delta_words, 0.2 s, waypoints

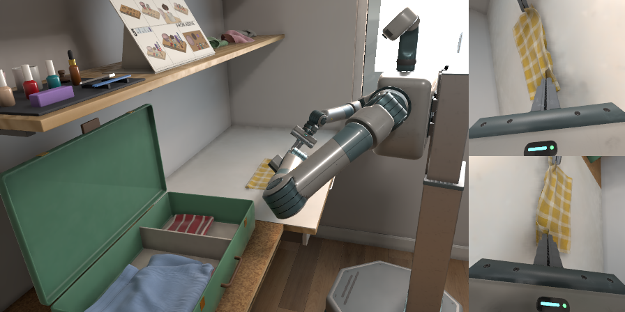R 213 711 1654, -65 69 -30, -76 -59 29, 2. L 119 711 1409, -29 70 66, 64 65 -41, 2. Base. Camera 738, -2 38 93, 100 7 0

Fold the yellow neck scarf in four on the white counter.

R right 0 tipaway 0 open 7 L right 0 tipaway 0 open 7 B500500500
